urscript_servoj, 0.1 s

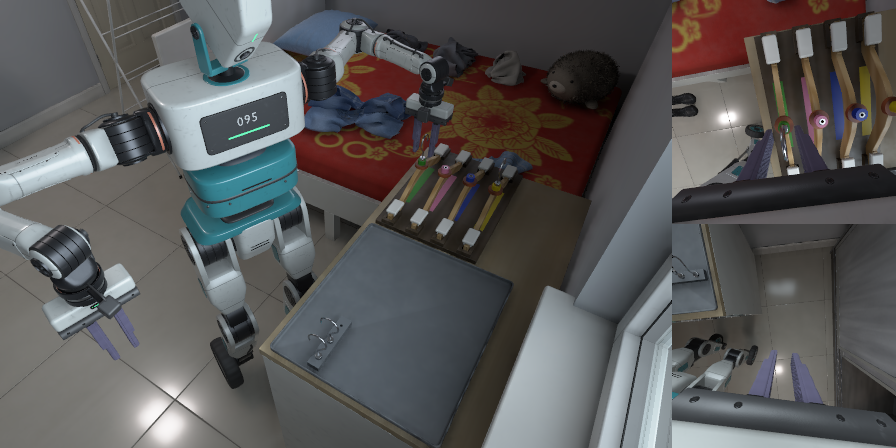R joints 116 77 -107 108 -82 96 -159, 398 -404 1028, 0 0 -100, 17 -99 0, 26. L joints 95 132 -97 124 85 -89 -75, 152 546 935, 0 0 -100, 92 39 0, 40. Torso joints 395. Base. Camera 988 -308 1772, -60 38 -70, 55 84 -2
servoj([2.0227, 1.3453, -1.8687, 1.8878, -1.4296, 1.6769, -2.7782]) # right
rq_move(203) # right
servoj([1.6533, 2.3081, -1.6931, 2.1643, 1.4883, -1.5488, -1.3145]) # left
rq_move(176) # left
set_torso([0.395])
set_base([0.000, 0.000, 0.0000])

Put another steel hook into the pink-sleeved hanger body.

servoj([1.6532, 2.3082, -1.6932, 2.1642, 1.4872, -1.5491, -1.3166]) # left
rq_move(168) # left
set_base([0.000, 0.000, 0.0005])
